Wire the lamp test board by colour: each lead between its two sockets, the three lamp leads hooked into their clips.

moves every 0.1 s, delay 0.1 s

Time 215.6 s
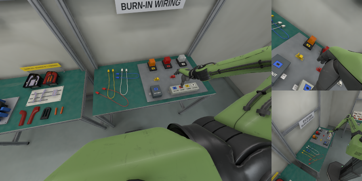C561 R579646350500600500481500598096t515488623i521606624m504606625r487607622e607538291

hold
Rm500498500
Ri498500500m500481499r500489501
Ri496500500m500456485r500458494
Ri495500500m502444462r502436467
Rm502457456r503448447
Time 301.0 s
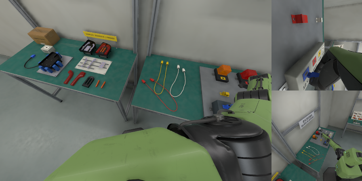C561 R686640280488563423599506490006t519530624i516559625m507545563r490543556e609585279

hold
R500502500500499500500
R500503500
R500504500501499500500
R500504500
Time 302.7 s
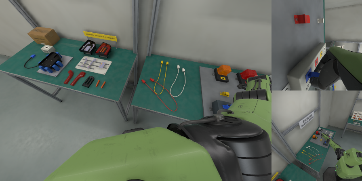C561 R686642280490564424599506492005t518532624i516559625m507545563r490543556e609586279

R498504500
R499505501
hold
hold
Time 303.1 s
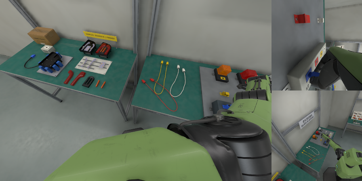C561 R686643281490564424599506492004t518532624i516559625m507545563r490543556e609586279

R499506500500500500500
hold
hold
R499507500
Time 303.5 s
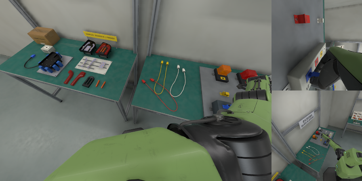C561 R686643281490564424600506492004t518533624i516559625m507545563r490543556e609586279

hold
hold
R499504500t504524491i505474488
R499503500t503522492i504476490
R500501500t503520493i504477491
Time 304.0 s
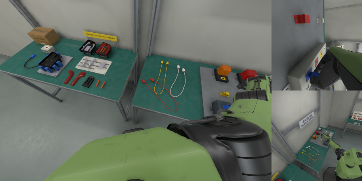C561 R686643281490564424599506492005t519533624i516559625m507545563r490543556e609586279

R500500500499500501500t503519493i504479491
R500498500t502518494
R499496500i501479491
Rt500518494
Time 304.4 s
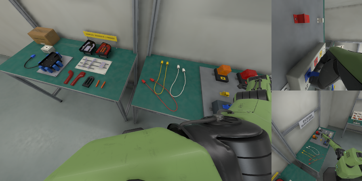C561 R686642280489563423599506492005t521532624i518559625m507545563r490543556e609586279

R499497500500501500500t499512497i500486495
Rt498507498i501492497
hold
hold
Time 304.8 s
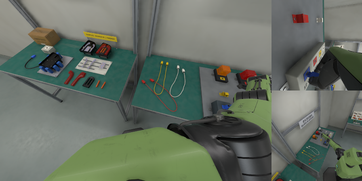C561 R686642280489563423599506491006t520531625i516559625m507545563r490543556e609586279

hold
hold
R501481500499503500500
R502465499499505500500
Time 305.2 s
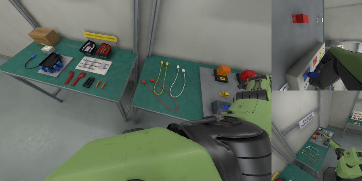C561 R686640280488563423599506490006t520531625i516559625m507545563r490543556e609585279

R502469499499504500500t499509497i502491497
Rt498508498i501492498
R499498500
Rt499508498
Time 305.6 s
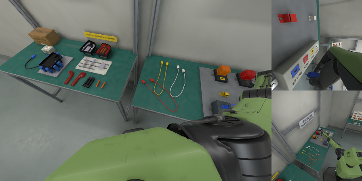C561 R686632280485562423599506486006t519531624i516559625m507545563r490543556e611582278

Ri501491497
hold
R499502500
R499509500e500508500
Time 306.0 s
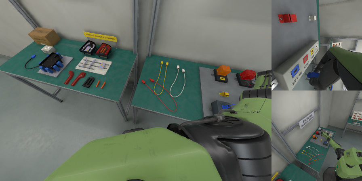C561 R686632280485562423599506486006t519530624i516559625m507545563r490543556e611582278

R500517500e500516500
R500523500e500522500
R501522500e500522500
R500518500e501520500
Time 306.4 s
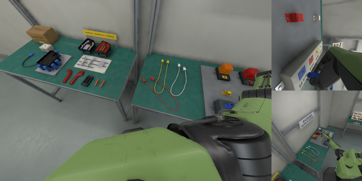C561 R686633280485562423599506486006t519530624i516559625m507545563r490543556e611582278

R500509500e501512500
hold
hold
hold
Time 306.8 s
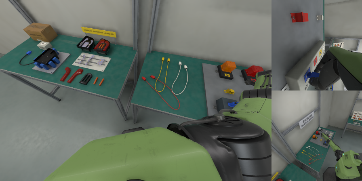C561 R686632280485562423599506486006t519530624i516559625m507545563r490543556e611581278

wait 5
R500500499
R500501499
R500502500
R500503500
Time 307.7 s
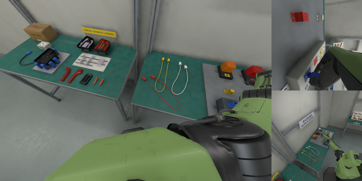C561 R686632280485562423599506486006t519530624i516559625m507545563r490543556e611582278

R500504500
R499504500t501511498i502490497
R499505500t502513497i502488496
Rt502514496i502486495
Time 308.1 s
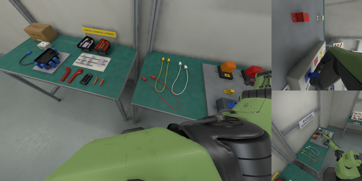C561 R686633280486562423599506486006t518531625i516559625m507545563r490543556e611582278

Rt503515495i503484494
Rt503517494i503482493
Ri503481493
R500503499t502518494
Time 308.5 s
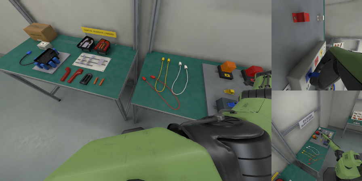C561 R686633280486562423599506487005t518532624i516559625m507545563r490543556e611582278

hold
hold
R500503499
Rt503525491i505475489
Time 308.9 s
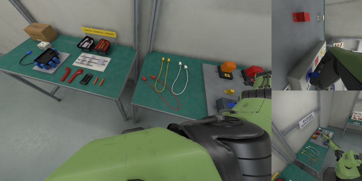C561 R686633280486562423599506487005t518532624i516559625m507545563r490543556e611582278

R500503499t503526490i505473487
R499504499
Rt503527489
R500504499
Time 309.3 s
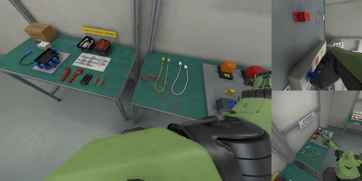C561 R686634280486562423599506486005t519532624i516558625m507545563r490543556e611582278

hold
R500505499
hold
R500505498
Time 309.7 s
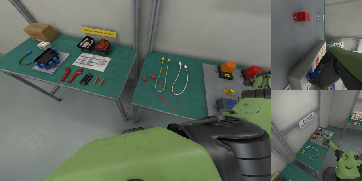C561 R686634280486562423599506487005t519532624i516558625m507545563r490543556e611582278

hold
hold
hold
hold
hold
